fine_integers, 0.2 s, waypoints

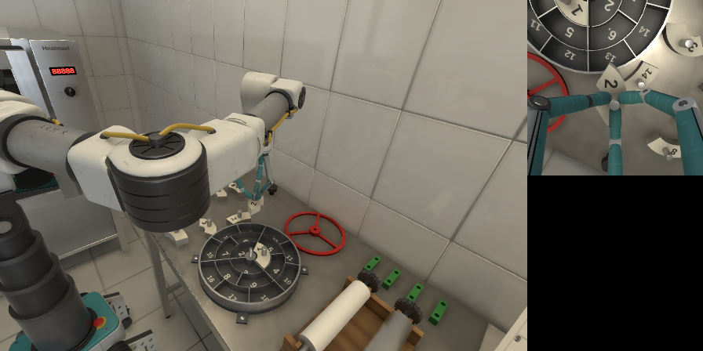R 480 -454 121, 1 0 -100, 14 99 0, 9, tips 0 -12 199, 9 5 199, -9 5 199. Base. Camera 6 -819 543, 70 50 -51, 61 -79 7
47991,-45447,12148,2226,31252,-44,879,0,-1179,19887,916,510,19900,-860,532,19895,0,0,0

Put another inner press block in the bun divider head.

40959,-48977,12190,7318,30594,58,0,0,-213,19534,-336,-195,19365,352,-194,19377,-11,14,0
